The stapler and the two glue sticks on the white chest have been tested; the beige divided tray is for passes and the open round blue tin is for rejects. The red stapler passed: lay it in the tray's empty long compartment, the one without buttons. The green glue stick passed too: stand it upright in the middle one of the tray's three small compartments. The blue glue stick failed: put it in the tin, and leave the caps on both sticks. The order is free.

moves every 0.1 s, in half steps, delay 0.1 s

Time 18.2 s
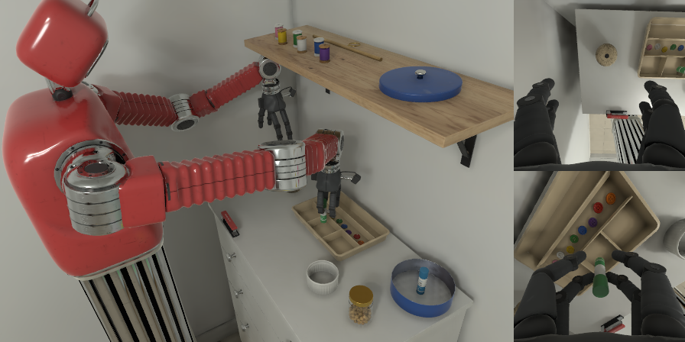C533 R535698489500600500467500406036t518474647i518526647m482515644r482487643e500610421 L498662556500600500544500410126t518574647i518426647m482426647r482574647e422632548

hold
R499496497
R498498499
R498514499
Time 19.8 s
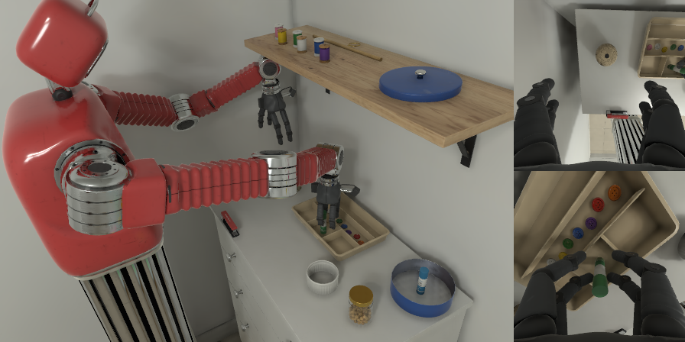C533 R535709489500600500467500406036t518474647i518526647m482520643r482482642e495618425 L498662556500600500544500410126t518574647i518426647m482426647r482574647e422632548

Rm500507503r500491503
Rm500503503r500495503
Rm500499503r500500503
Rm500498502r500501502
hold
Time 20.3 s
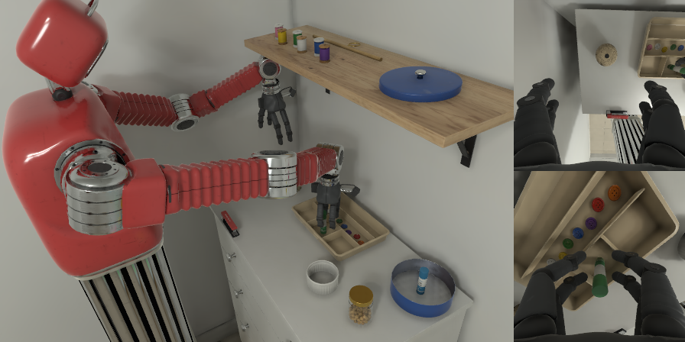C533 R535709489500600500467500406036t518474647i518526647m482528645r482473644e495618425 L498662556500600500544500410126t518574647i518426647m482426647r482574647e422632548

Rr500500501
Rr500500501
hold
R496496501t500498500i500502500m500502500r500498500
R487488502499498497500t500495500i500505500m500505500r500495500
R475480504498494495500t500492500i500509500m500509500r500492500
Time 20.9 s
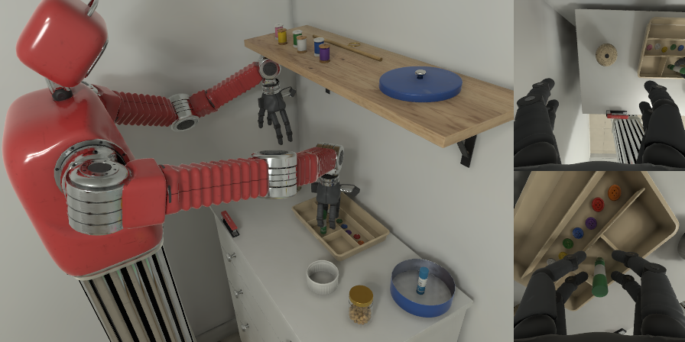C533 R535709489500600500467500406037t518473647i518526647m482526646r482473647e495618425 L498662556500600500544500410126t518574647i518426647m482426647r482574647e422632548

R457480508497488490500t500490500i500511500m500511500r500489500
R438484512497484486500t500489500i500512500m500512500r500488500
R420486516496480482500t500488500i500512500m500512500r500488500e510460501
R410488519495476479500t500488500i500512500m500512500r500488500
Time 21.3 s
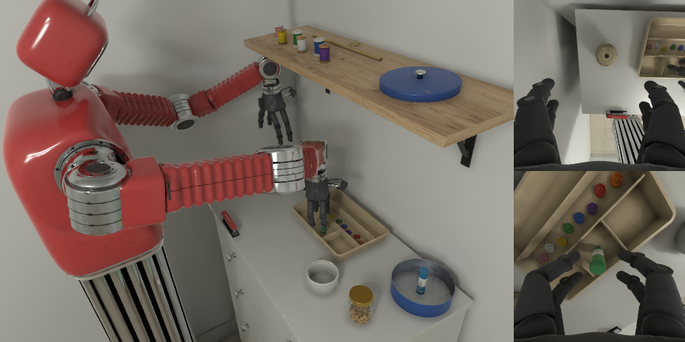C533 R526706491507600498474500403058t518463647i518537647m482537647r482463647e499612421 L499662556500600500544500410126t518574647i518426647m482426647r482574647e422632548

R403492521495474477500t500488500i500512500m500512500r500488500
R404494519497474478500t500489500i500512500m500512500r500488500
R405496517499474478500t500489500i500512500m500512500r500488500
R404496519500474477500t500489500i500512500m500512500r500488500
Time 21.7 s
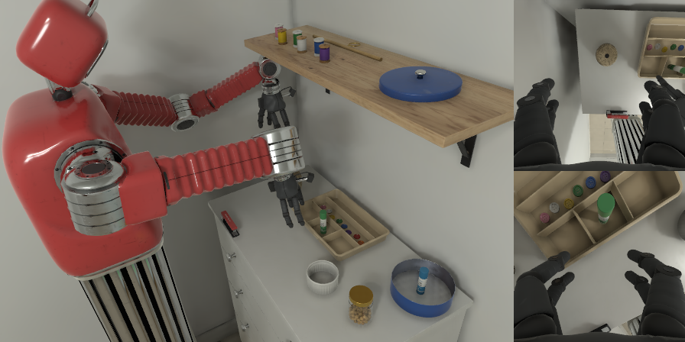C533 R507705495524597498493500400087t518448647i518551647m482551647r482449647e498605426 L498662556500600500544500410126t518574647i518426647m482426647r482574647e422632548

R407498518500476477500t500489500i500512500m500512500r500488500e468502542
R404498519501474479500t500488500i500512500m500512500r500488500e473530527
R402500518504474478500t500491500i500512499m500512499r500488499e470544523
R407500516504476476500t500491500m500508500r500492500e467552522
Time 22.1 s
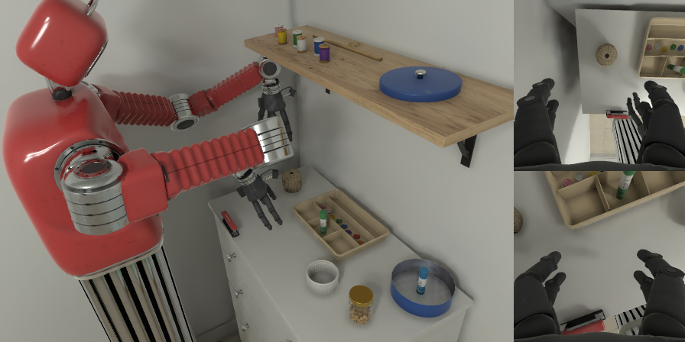C533 R487704500540591505513500401116t518434647i518566647m482566647r482434647e492605434 L498662556500600500544500410126t518574647i518426647m482426647r482574647e422632548

R404498519506474477500t500496500e460560522
R407498518506476479500i500501500e457550525
R421498514507480481500e460542522
R432500512505482485500e464538517
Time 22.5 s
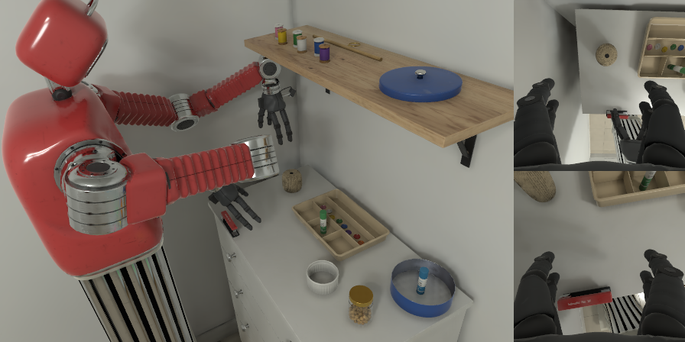C533 R468704504553583517531500405126t518426647i518574646m482574647r482426647e484616440 L498662556500600500544500410126t518574647i518426647m482426647r482574647e422632548

R452498508504486489500
R462498505503490491500
R473498503502494494500
R484498503
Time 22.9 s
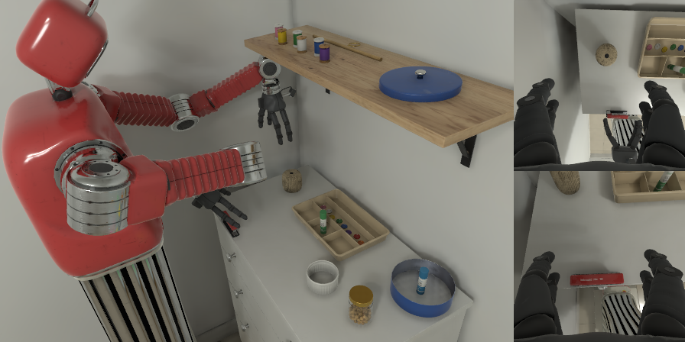C533 R457704507558578525540500409126t518426647i518574646m482574647r482426647e477622444 L498662556500600500544500410126t518574647i518426647m482426647r482574647e422632548

hold
hold
hold
hold
R499510497e499520491
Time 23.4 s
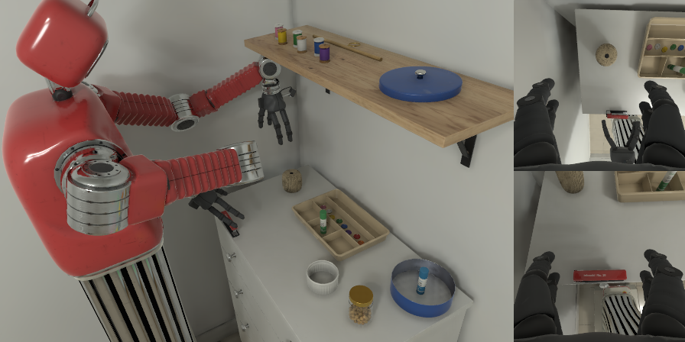C533 R455705507558577527542500409126t518426647i518574646m482574647r482426647e476622444 L498662556500600500544500410126t518574647i518426647m482426647r482574647e422632548

R499522497e498538482
R499528497502500501500e495536485
R499526497
R496518499
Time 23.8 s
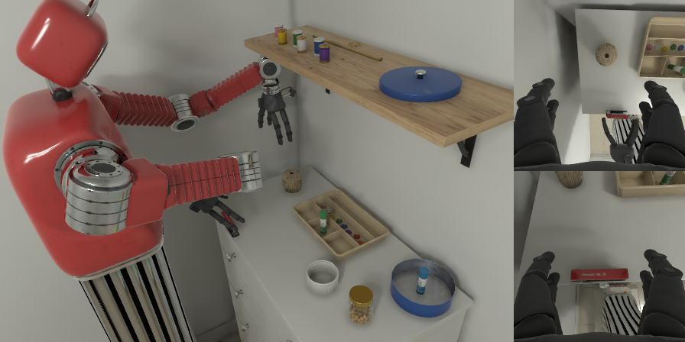C533 R455709507558577527542500409126t518426647i518574646m482574647r482426647e475628442 L498662556500600500544500410126t518574647i518426647m482426647r482574647e422632548

R498508499
hold
hold
R498498499
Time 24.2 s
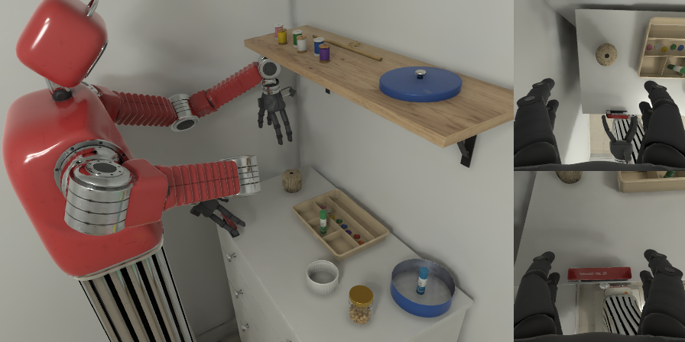C533 R454712507558577527542500409126t518426647i518574646m482574647r482426647e474629442 L498662556500600500544500410126t518574647i518426647m482426647r482574647e422632548

hold
Rm500500499r500500499
Rm500494501r500507501
Rm500483505r500517505
Rm500481505r500519505
Rm500483503r500517503
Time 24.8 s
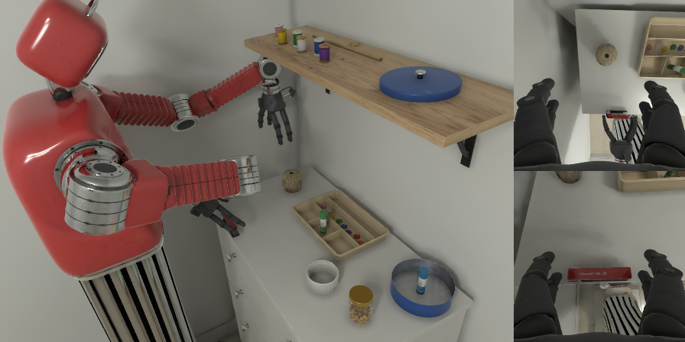C533 R454712507558577527542500409126t518426647i518574646m482568648r482432648e474629442 L498662556500600500544500410126t518574647i518426647m482426647r482574647e422632548

Rm500489501r500512501
Rm500487501r500515501
Rm500481502r500519502
Rr500519502
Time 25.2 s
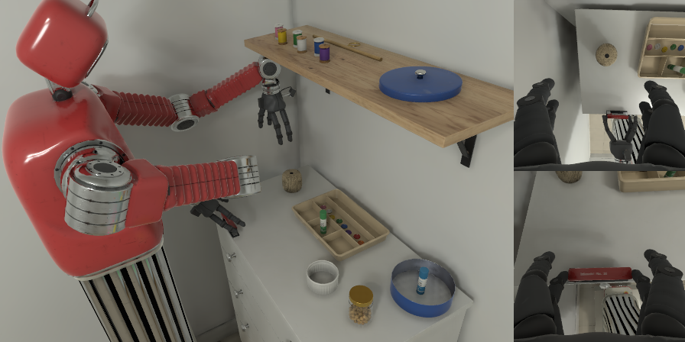C533 R454712507558577527542500409126t518426647i518574646m482560650r482441650e474629442 L498662556500600500544500410126t518574647i518426647m482426647r482574647e422632548

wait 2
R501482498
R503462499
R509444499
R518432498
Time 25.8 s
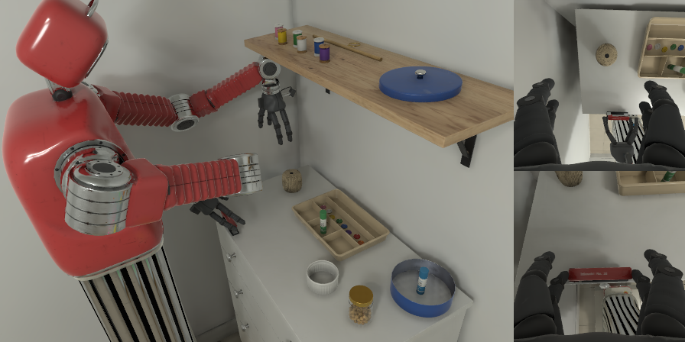C533 R455710507558577527542501409126t518426647i518574646m482560650r482442650e476627442 L498662556500600500544500410126t518574647i518426647m482426647r482574647e422632548

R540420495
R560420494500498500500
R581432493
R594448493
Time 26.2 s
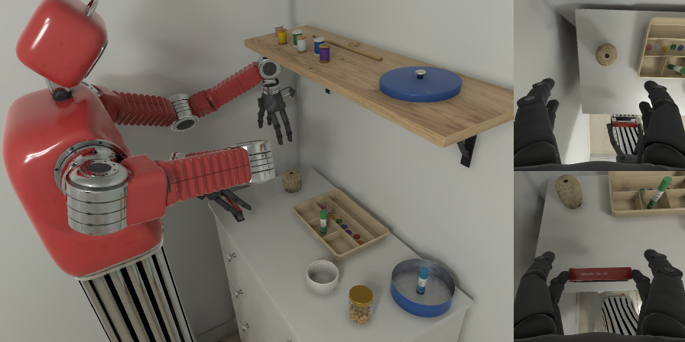C533 R463693506558577528543501410126t518426647i518574646m482560650r482442650e485617438 L498662556500600500544500410126t518574647i518426647m482426647r482574647e422632548

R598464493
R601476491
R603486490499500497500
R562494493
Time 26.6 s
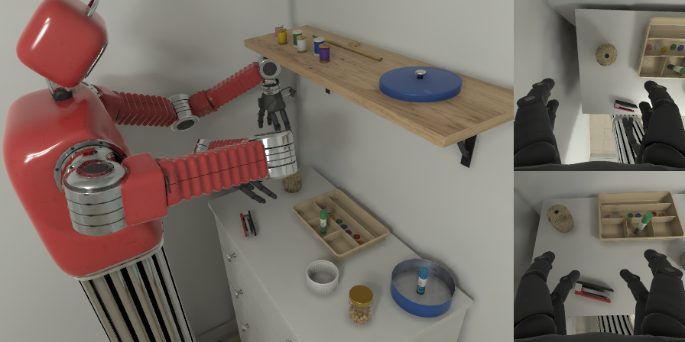C533 R485684505558577528543501410126t518426647i518574646m482542652r482459652e497608428 L498662556500600500544500410126t518574647i518426647m482426647r482574647e422632548

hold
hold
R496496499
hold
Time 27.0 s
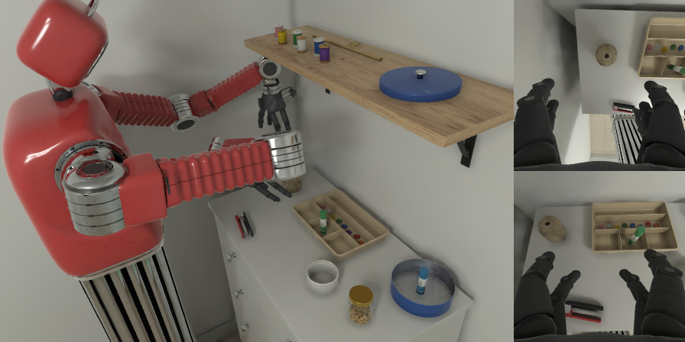C533 R493684504558577528543500410126t518426647i518574646m482541652r482460652e499606424 L498662556500600500544500410126t518574647i518426647m482426647r482574647e422632548

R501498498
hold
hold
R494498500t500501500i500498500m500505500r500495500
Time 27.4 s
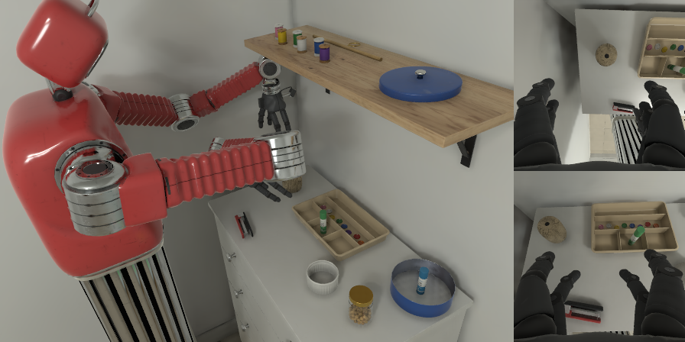C533 R493684504558576528543500410126t518426647i518574646m482541652r482460652e499606424 L499662556500600500544500410126t518574647i518426647m482426647r482574647e422632548

R485502499500502500500t500500499i500499500m500532494r500467494
R475506499i500501500m500533494r500467494
R458512500501506498500
R444518497501508496500t500499500i500501500r500489497
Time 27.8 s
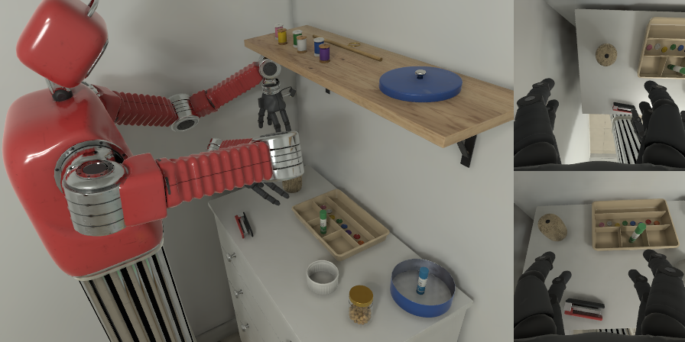C533 R490685504558577527542500409126t518427646i518573646m482563650r482437650e498607425 L499662556500600500544500410126t518574647i518426647m482426647r482574647e422632548

R430524498501510496500m500503499
R424530498501510496500
R422538500502510494500
R426542499502512494500
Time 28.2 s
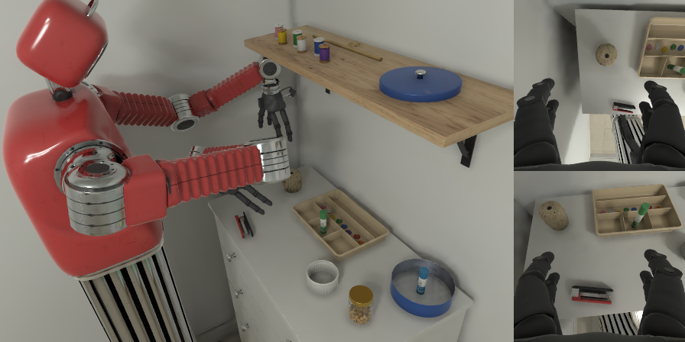C533 R477691504562575524536500407126t518426646i518574646m482574646r482426646e490615433 L498662556500600500544500410126t518574647i518426647m482426647r482574647e422632548

R443544499501510496500
R460544498501508498500
R477536498501506498500
R488530498
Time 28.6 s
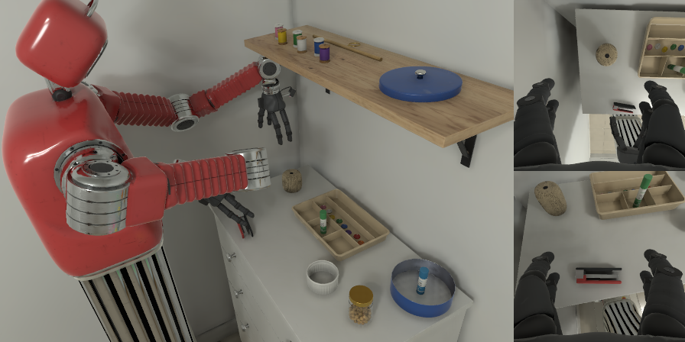C533 R464701504566573519529500404126t518426646i518574646m482574646r482426646e480624440 L498662556500600500544500410126t518574647i518426647m482426647r482574647e422632548

R494518500502502501500
R498508499
R499502497500500500500
R499500497
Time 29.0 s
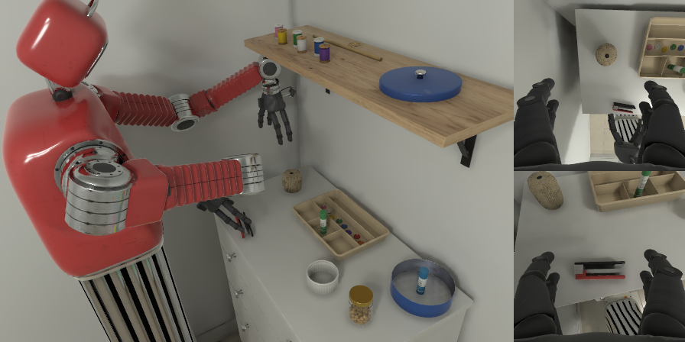C533 R463705504567572519527500404126t518426646i518574646m482574646r482426646e477628441 L498662556500600500544500410126t518574647i518426647m482426647r482574647e422632548

hold
hold
R499514497
R499532496
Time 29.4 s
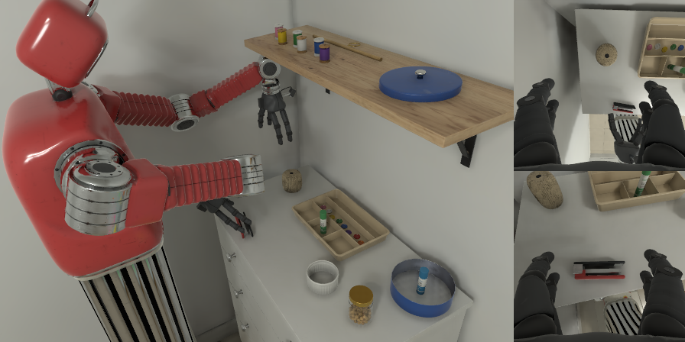C533 R463706503567572519527500404126t518426646i518574646m482574646r482426646e477628441 L498662556500600500544500410126t518574647i518426647m482426647r482574647e422632548

R497538497
R498534499500498500500
R498526499
R498512499
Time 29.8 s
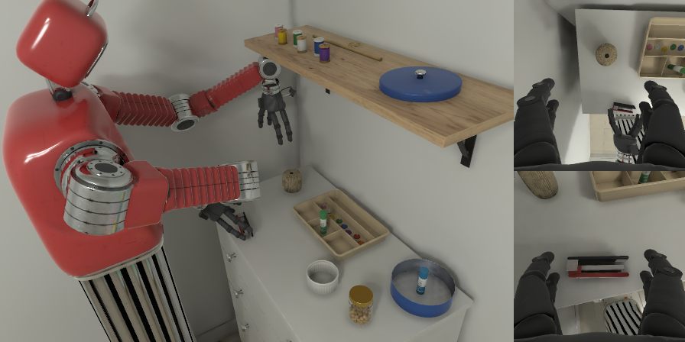C533 R463715503567572519527500404126t518426646i518574646m482574646r482426646e474632440 L498662556500600500544500410126t518574647i518426647m482426647r482574647e422632548

R498504499
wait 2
Rm500498499r500502499
Rm500491502r500509502
Rm500481505r500519505
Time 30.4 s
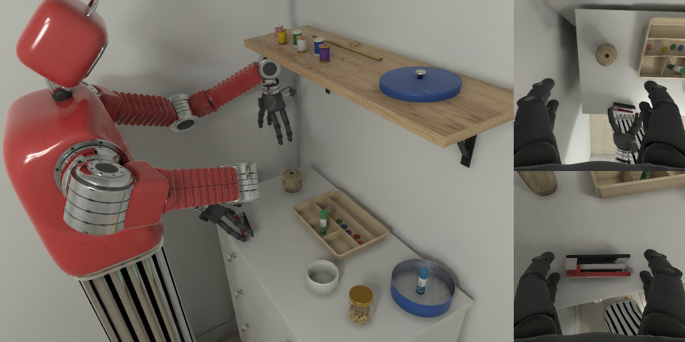C533 R463716503566572519528500404126t518426646i518574646m482572646r482428646e473633440 L498662556500600500544500410126t518574647i518426647m482426647r482574647e422632548

Rm500481504r500519504
Rm500482503r500518503
Rm500485502r500517502
Rm500481502r500519502
hold
Rm500481502
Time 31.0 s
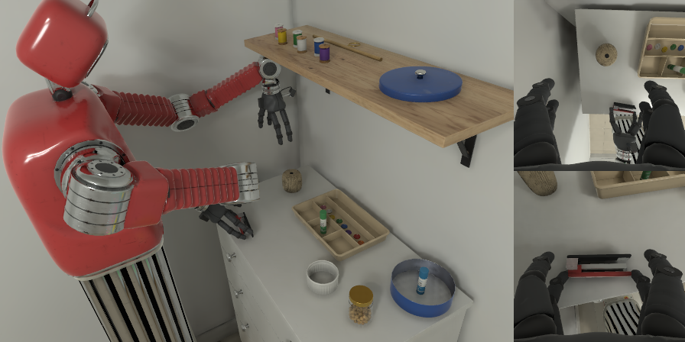C533 R463716503566572519528500404126t518426647i518574646m482559650r482441650e473633440 L498662556500600500544500410126t518574647i518426647m482426647r482574647e422632548

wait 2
R501490496499500504500
R502480494497500509500
R507478492495502515500
R512480491494502521500
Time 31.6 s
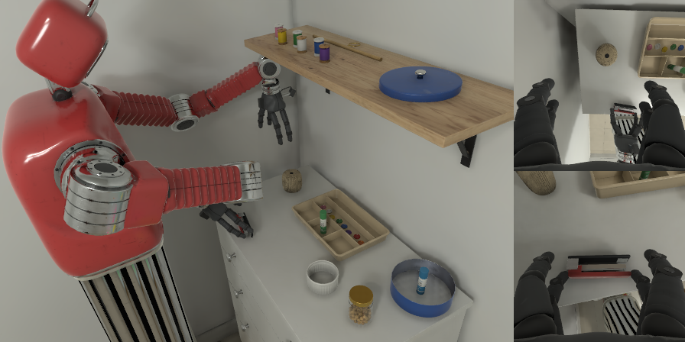C533 R463714502563576518528500404126t518426647i518574646m482559650r482441650e476632439 L498662556500600500544500410126t518574647i518426647m482426647r482574647e422632548

R517480487492502529500
R521482484490502533500
R524486481490502533500
R522490480490502533500
